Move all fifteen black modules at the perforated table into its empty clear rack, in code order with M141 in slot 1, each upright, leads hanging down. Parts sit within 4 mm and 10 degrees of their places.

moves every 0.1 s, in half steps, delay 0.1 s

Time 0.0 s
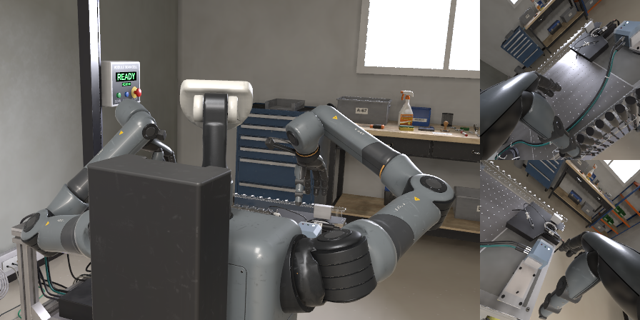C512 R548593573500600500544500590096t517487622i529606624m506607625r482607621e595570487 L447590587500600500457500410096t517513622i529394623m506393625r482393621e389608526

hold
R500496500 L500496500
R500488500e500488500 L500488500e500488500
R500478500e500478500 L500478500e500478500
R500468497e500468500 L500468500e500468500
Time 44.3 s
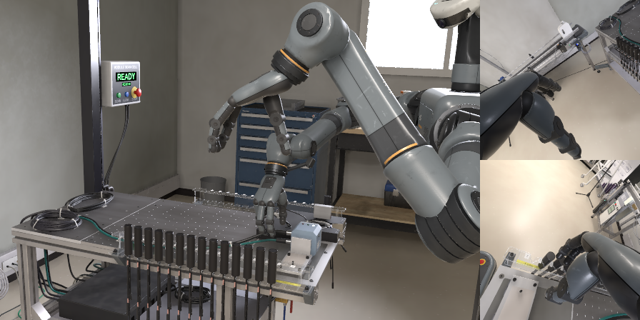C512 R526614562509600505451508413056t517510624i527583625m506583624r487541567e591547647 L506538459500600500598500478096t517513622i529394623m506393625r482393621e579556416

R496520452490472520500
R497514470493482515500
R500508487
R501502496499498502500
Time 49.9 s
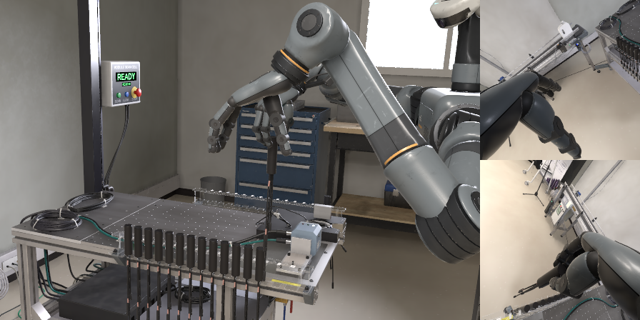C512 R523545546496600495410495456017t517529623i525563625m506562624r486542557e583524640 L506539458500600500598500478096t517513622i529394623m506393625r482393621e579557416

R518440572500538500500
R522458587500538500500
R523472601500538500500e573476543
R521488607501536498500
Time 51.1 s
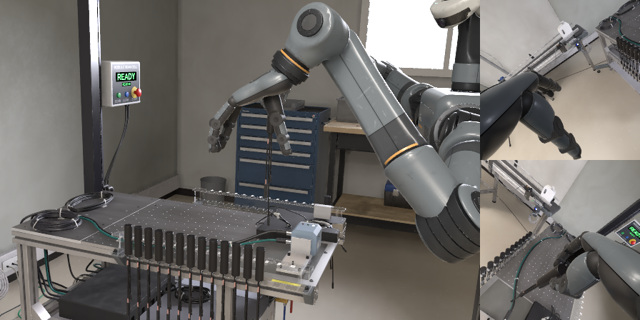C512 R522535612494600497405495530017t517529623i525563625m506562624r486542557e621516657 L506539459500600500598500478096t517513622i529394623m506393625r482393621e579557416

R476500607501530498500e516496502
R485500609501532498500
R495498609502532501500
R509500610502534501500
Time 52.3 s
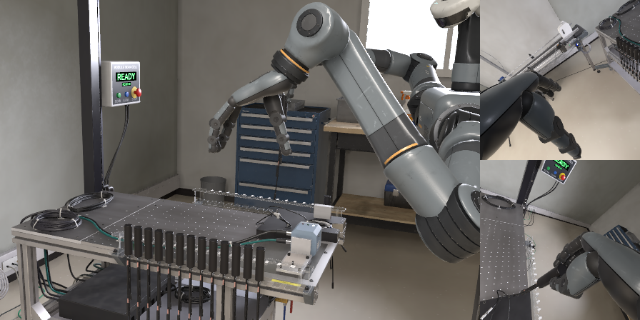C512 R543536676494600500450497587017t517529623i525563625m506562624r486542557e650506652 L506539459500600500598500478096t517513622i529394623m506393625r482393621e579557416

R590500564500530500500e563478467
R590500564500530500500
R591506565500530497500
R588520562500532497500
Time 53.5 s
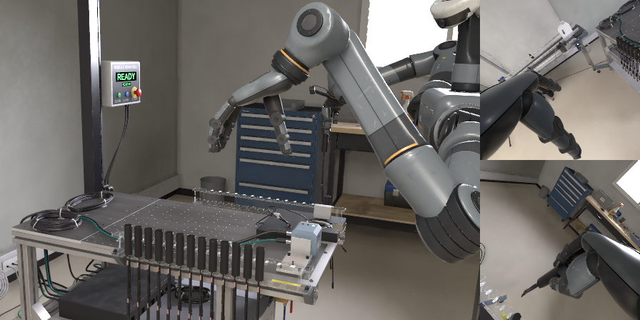C512 R580576703495600502513499599017t517529623i525563625m506562624r486542557e662500643 L506539459500600500598500478096t517513622i529394623m506393625r482393621e579557416

R498610496500518500500
R498610496500518500500
R497610498500518500500
R497610498501516498500
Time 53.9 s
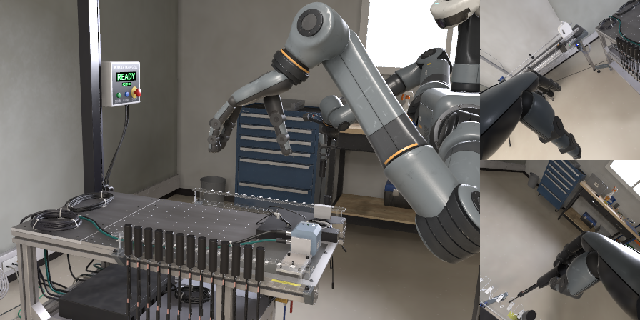C512 R580598702495600501525500597017t517529623i525563625m506562624r486542557e653507651 L506538459500600500598500478096t517513622i529394623m506393625r482393621e579557416

R496608495503516500500
R496602492502512501500
R497596488500506500500
R497574488
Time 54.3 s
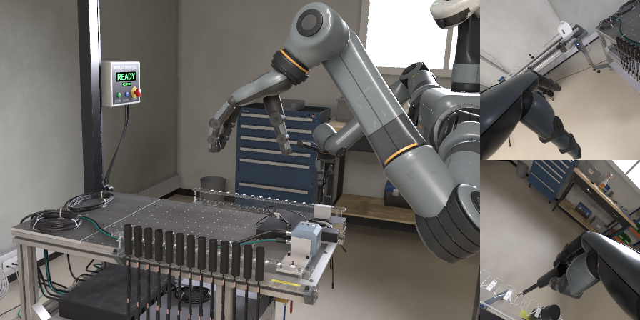C512 R579621701496600502534500594017t517529623i525563625m506562624r486542557e644519658 L506539459500600500598500478096t517513622i529394623m506393625r482393621e579557416

R497550490
R499526494502500501500
R500510497
R500500500
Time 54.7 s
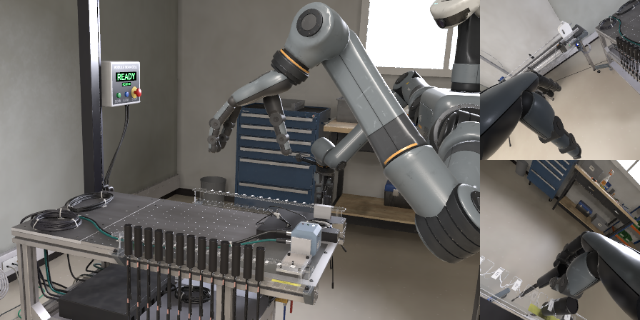C512 R578628699496600502534499594017t517529623i525563625m506562624r486542557e642524659 L506538459500600500598500478096t517513622i529394623m506393625r482393621e579557416

hold
hold
hold
hold
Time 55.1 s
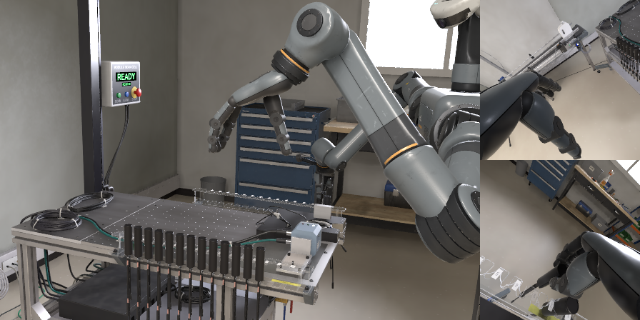C512 R578628699496600502534499594017t517529623i525563625m506562624r486542557e642524659 L506538459500600500598500478096t517513622i529394623m506393625r482393621e579557416

hold
hold
hold
hold
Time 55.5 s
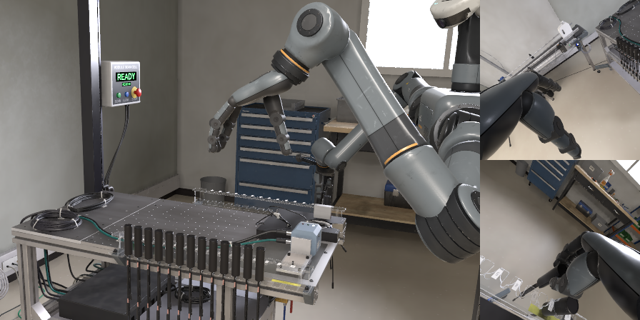C512 R578628699496600502534499594017t517529623i525563625m506562624r486542557e642524659 L506538459500600500598500478096t517513622i529394623m506393625r482393621e579557416

hold
hold
hold
R497498490498500499500
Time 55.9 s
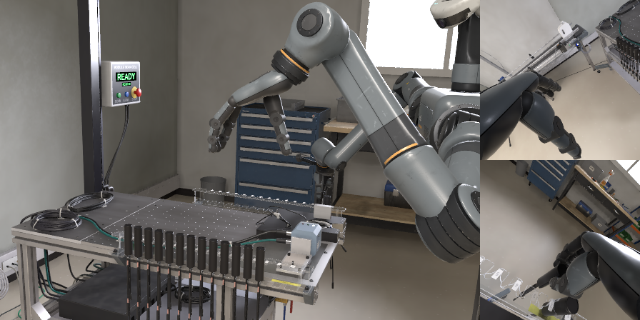C512 R578628699496600502534499594017t517529623i525563625m506562624r486542557e642524659 L506538459500600500598500478096t517513622i529394623m506393625r482393621e579557416

R493496480t503523492i499485494m500490496
R491496473498500499500
R490496470
R489498471
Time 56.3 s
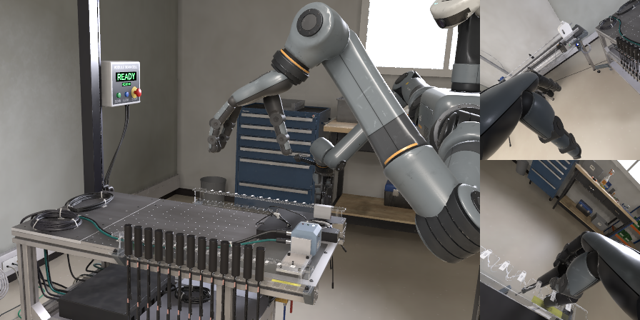C512 R577627694497600501534500594017t516528623i525563624m506562624r486542557e641524659 L506539459500600500598500478096t517513622i529394623m506393625r482393621e579557416

R491500473t504525491i499484494m500489495
R493504482
R497506490
R498506496
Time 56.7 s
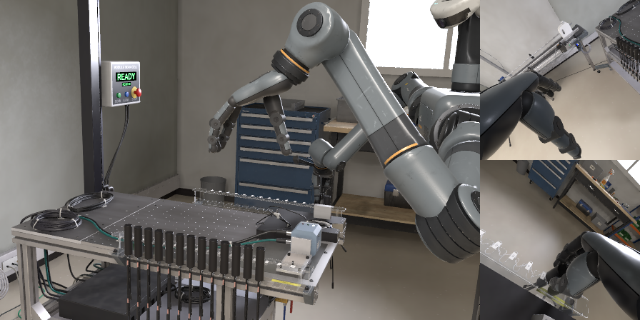C512 R575628690497600501534500594017t517528623i525563624m506561624r486542557e641525659 L506539459500600500598500478096t517513622i529394623m506393625r482393621e579557416

hold
hold
hold
hold
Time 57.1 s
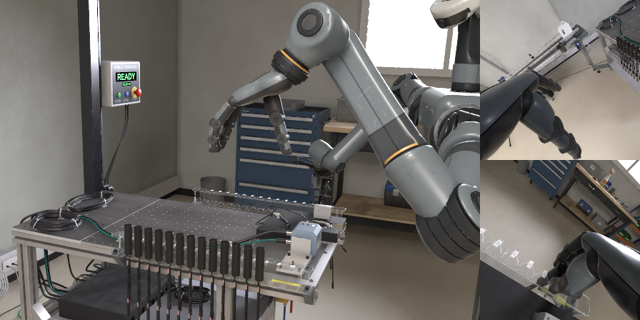C512 R575629690497600501534500594017t517528623i525563624m506561624r486542557e640525659 L506538459500600500598500478096t517513622i529394623m506393625r482393621e579557416

hold
hold
hold
hold
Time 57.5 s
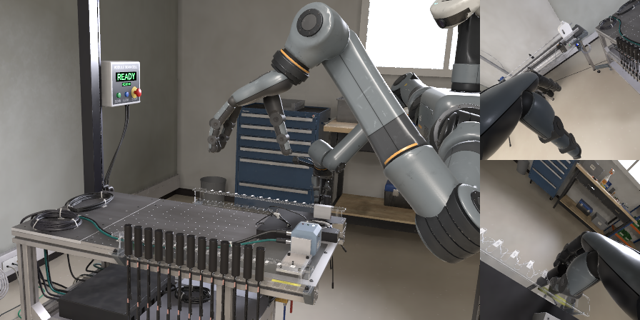C512 R575629690497600501534500594017t517528623i525563624m506561624r486542557e640525659 L506538459500600500598500478096t517513622i529394623m506393625r482393621e579557416

hold
hold
hold
hold
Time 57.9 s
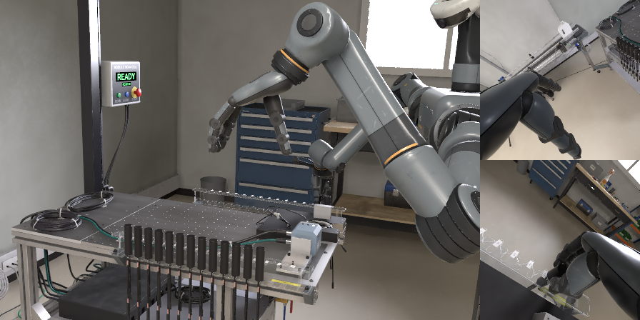C512 R575629690497600501534500594017t517528623i525563624m506561624r486542557e640525659 L506538459500600500598500478096t517513622i529394623m506393625r482393621e579557416

hold
hold
R500498500500502500500t502519494i499488496m500492497e493494500
Rt501506499i500496499m500497499
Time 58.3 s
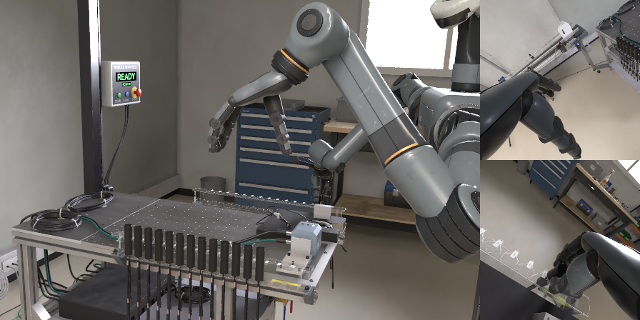C512 R575629690497600501535500594017t517528623i525563624m506562624r486542557e640525659 L506538459500600500598500478096t517513622i529394623m506393625r482393621e579557416

Rt500499500i500501500m500501500
R503498500t500499500i500501500m500501500
R501484498500498500500t500499500i500502500m500502500
R500468497498498499500t500498500i500502500m500502500
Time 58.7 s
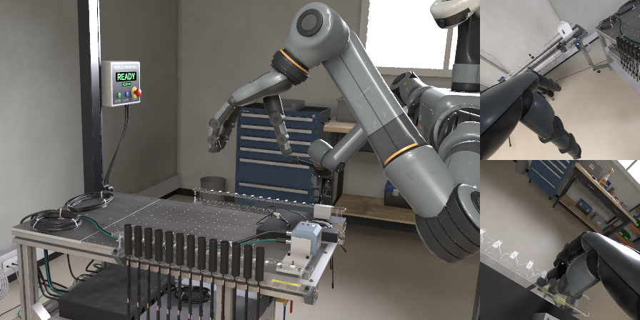C512 R575627690497600501534500594022t517526624i525565625m506564624r486542557e640524659 L506539459500600500598500478096t517513622i529394623m506393625r482393621e579557416

R493444492497494498500t500495500i501506500m500507500r500499502
R486430482491488496500t500490500i501511500m500512500r500499505
R467440457477470490500t500487500i501515500m500516500r500498506
R448458433467452484500m500512500r500499506
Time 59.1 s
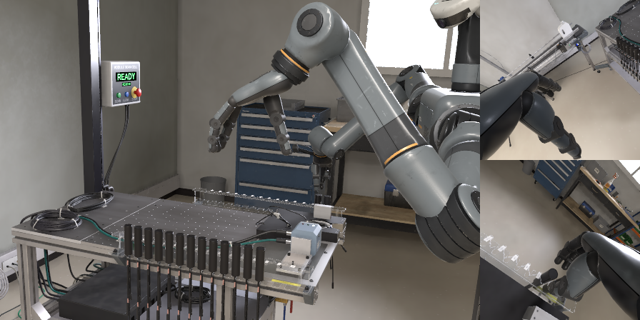C512 R572614685501600493523507597043t517516624i526577625m506576624r487541561e644517657 L507538459500600500598500478096t517513622i529394623m506393625r482393621e579557416

R439470418462442481500t500494500m500507500r500499505
R436474413462438484500i500502500
R437476411464436485500i500501500r500500502
R439478408465436486500
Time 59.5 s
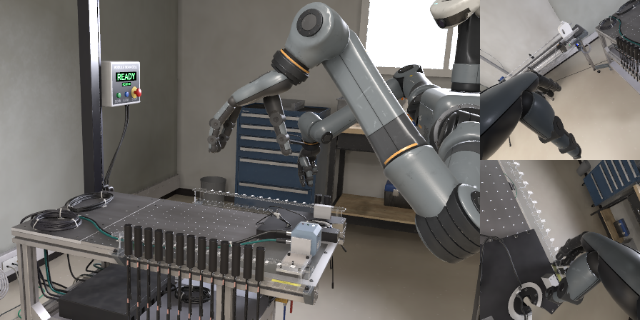C512 R559608665522594472480532593055t517510624i527582625m506583624r487540566e639519658 L506539459500600500598500478096t517513622i529394623m506393625r482393621e579557416

R442480405469434489500
R441484402470432493500
R444488399472432497500
R447492399476432499500e443520499
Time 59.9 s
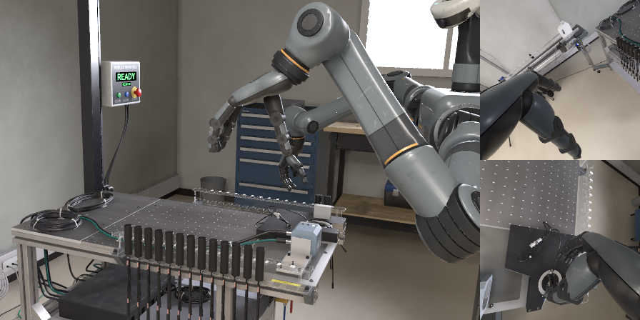C512 R547604644543585470443551564056t517510624i527583625m506583624r487540567e628524659 L506539459500600500598500478096t517513622i529394623m506393625r482393621e579557416

R447494394476430502500
R449498393476432505500
R453502391478432509500
R455504390480430513500
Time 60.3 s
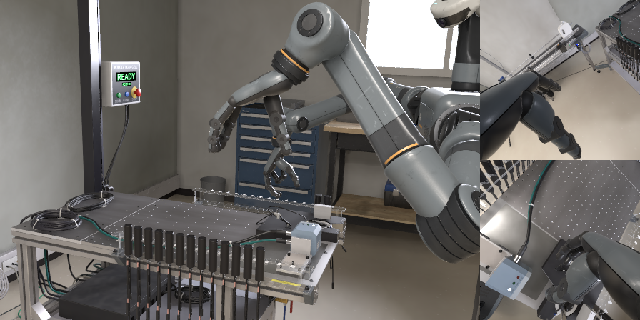C512 R536603621553583482419556517056t517510624i527583625m506583624r487540567e614530658 L506539459500600500598500478096t517513622i529394623m506393625r482393621e579557416

R460508391482430517500
R464512392484432518500e445528480
R467516392483434522500e449528478
R467518392483434525500e454534478
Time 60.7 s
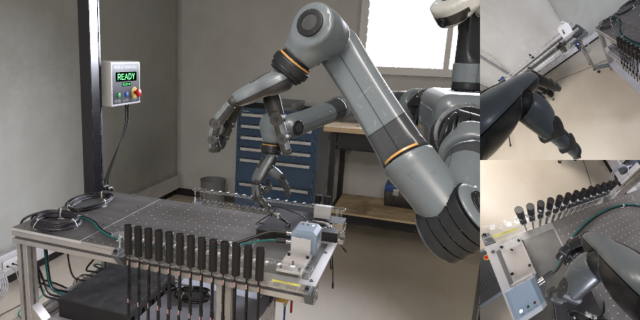C512 R528606598546589499416544467056t517510624i527583625m506583624r487540567e602537654 L506539459500600500598500478096t517513622i529394623m506393625r482393621e579557416

R471522393484434528500e458540476
R475524395483436532500e464540475
R478528397482438534500e465536473
R480530404483442535500e471542473
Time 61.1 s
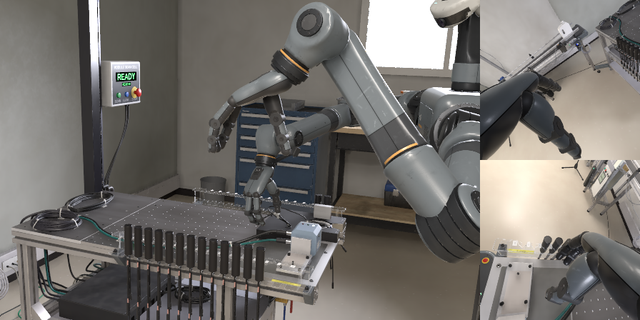C512 R520612572520598506439517422056t517510624i527583625m506583624r487540567e592545648 L506539459500600500598500478096t517513622i529394623m506393625r482393621e579557416

R484528415484450533500e477540475
R488526430485458529500
R492520451489470521500
R494514468493480515500
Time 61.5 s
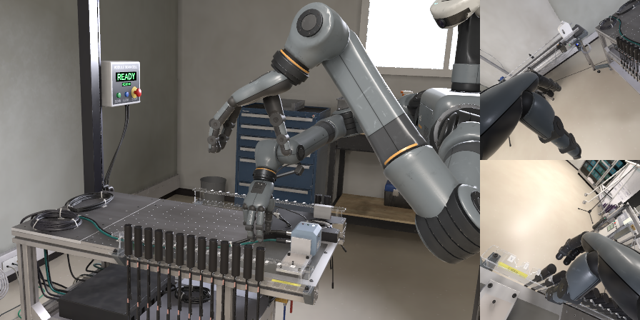C512 R517617558500600500462500407056t517510624i527583625m506583624r487540567e588553643 L506539459500600500598500478096t517513622i529394623m506393625r482393621e579557416

R498508486
hold
R500500500499500502500
hold
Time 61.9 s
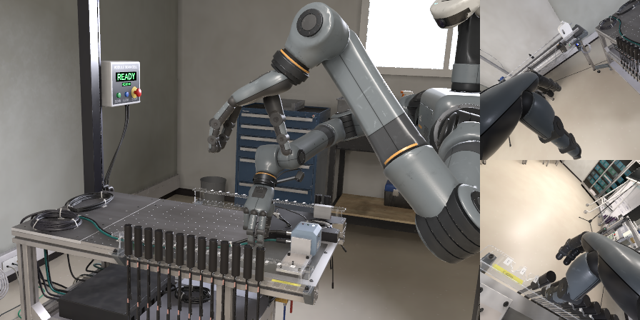C512 R517617557498600499465499407056t517510624i527583625m506583624r487540567e588554642 L506539459500600500598500478096t517513622i529394623m506393625r482393621e579557416

hold
R502510501t500503500i500497500m500497500
R502522501t500509500i499492500m500492500
R502534501500500497500t500512500i499488500m500488500
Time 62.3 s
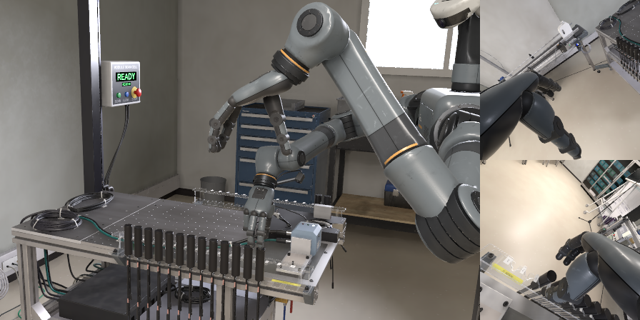C512 R517620557498600499465498407049t517514624i526579625m506579624r487540567e588555642 L506539459500600500598500478096t517513622i529394623m506393625r482393621e579557416

R502540501t500511500i499488500m500488500
R502536501t500510500i499488500m500488500
R501526498t500510500i499494500m500490500
R500514500t500509500i499494500m500495500
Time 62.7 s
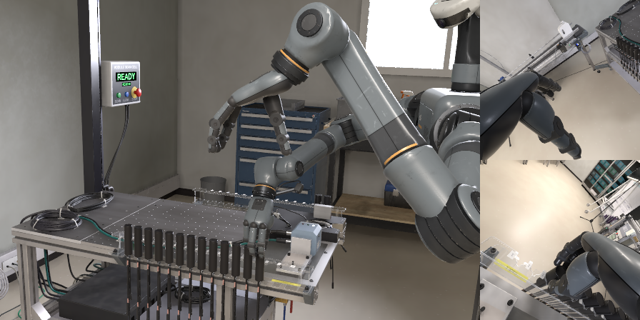C512 R517627557499600499465499407021t516527624i525565625m506564625r487540567e588559640 L506539459500600500598500478096t517513622i529394623m506393625r482393621e579557416

R500504500t500500499i500498500m500500499
R497496490t502512496i499492497m500494497r500500499
R492490481t503524491i499487495m500488495r500500497
R489488474t503522493m500490496
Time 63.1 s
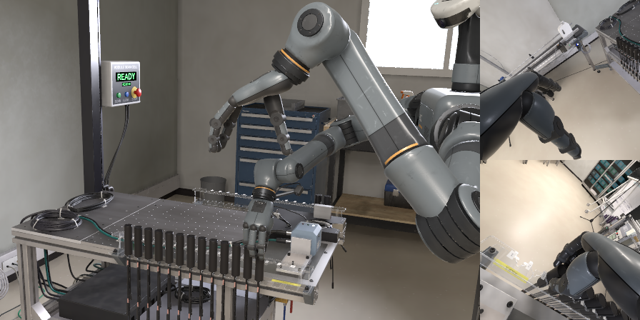C512 R516627555499600499464499407018t517528623i525563624m506563624r487540565e587559639 L506539459500600500598500478096t517513622i529394623m506393625r482393621e579557416

R489492471t503522492m500490496r500500497
R489494471r500500497
R491494473t503525490i499486495m500489495r500500497
R491496473t503528489i499484494m500487494r500500497
